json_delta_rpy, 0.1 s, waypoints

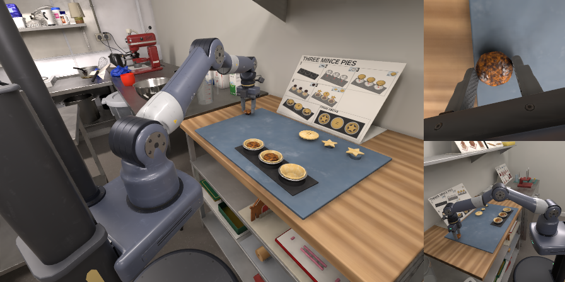R 718 33 38, 0 0 -100, -13 -99 0, 48. Base. Camera -183 -424 437, 68 54 -49, 58 -81 -9

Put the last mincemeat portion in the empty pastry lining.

{"arm": {"position": {"x": -2.0, "y": -2.2, "z": 28.6}, "rotation": {"roll": 0.2, "pitch": 0.1, "yaw": 0.1}}, "base": {"forward": 0.2, "left": -0.8, "turn_left": 0.0}}
